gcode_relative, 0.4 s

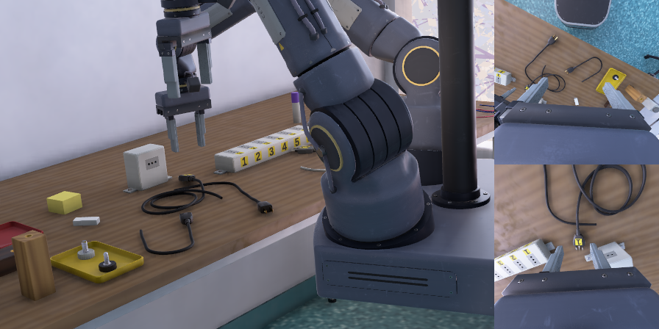R 613 -273 92, 1 0 -100, 61 79 0, 52. L 445 -21 277, 0 0 -100, 0 100 0, 110. Base. Camera -279 1235 536, 43 -86 -28, -90 -42 -9

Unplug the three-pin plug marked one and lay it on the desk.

T1 G91 G1 X-15.1 Y4.8 Z41.8
